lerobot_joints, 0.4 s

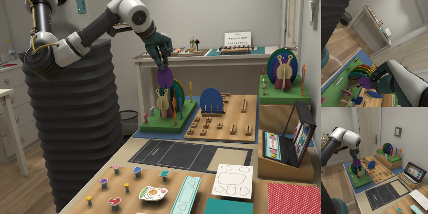R joints 13 42 117 79 -88 -58, 436 -266 191, 26 4 -96, 13 99 8, 0, tips 16 41 124, 23 54 125, 6 53 126, -10 43 56, -22 42 51. Torso joints 456. Base. Camera 605 -1266 383, -18 93 -31, 98 16 -9
{"j1.pos": 13.3, "j2.pos": 42.4, "j3.pos": 117.0, "j4.pos": 79.5, "j5.pos": -88.4, "j6.pos": -58.0, "grip.pos": 0, "thumb_x.pos": 15.5, "thumb_y.pos": 41.4, "thumb_z.pos": 124.3, "index_x.pos": 23.4, "index_y.pos": 54.4, "index_z.pos": 125.2, "middle_x.pos": 5.7, "middle_y.pos": 52.6, "middle_z.pos": 125.6, "ring_x.pos": -10.0, "ring_y.pos": 42.6, "ring_z.pos": 55.9, "little_x.pos": -21.7, "little_y.pos": 41.6, "little_z.pos": 50.6, "t1.pos": 455.7, "forward.pos": 0.0, "left.pos": 0.0, "turn_left.pos": 0.0}

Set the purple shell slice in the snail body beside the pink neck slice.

{"j1.pos": 12.7, "j2.pos": 42.0, "j3.pos": 116.4, "j4.pos": 79.0, "j5.pos": -88.0, "j6.pos": -59.0, "grip.pos": 0, "thumb_x.pos": 17.3, "thumb_y.pos": 59.9, "thumb_z.pos": 116.5, "index_x.pos": 21.7, "index_y.pos": 46.1, "index_z.pos": 122.1, "middle_x.pos": 5.2, "middle_y.pos": 42.2, "middle_z.pos": 120.0, "ring_x.pos": -10.5, "ring_y.pos": 42.1, "ring_z.pos": 56.5, "little_x.pos": -21.3, "little_y.pos": 41.6, "little_z.pos": 50.6, "t1.pos": 455.7, "forward.pos": 0.0, "left.pos": 0.0, "turn_left.pos": 0.0}
